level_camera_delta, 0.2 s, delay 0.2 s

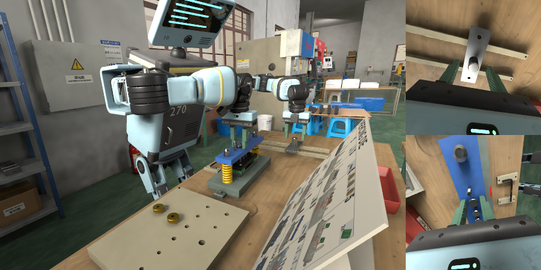R 116 243 685, 0 100 1, -81 0 59, 30. L 422 306 929, 0 100 0, 81 0 -59, 62. Base. Camera 377, -2 28 96, 100 6 0

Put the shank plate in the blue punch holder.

R500500500500500500500 L500536500500500500500
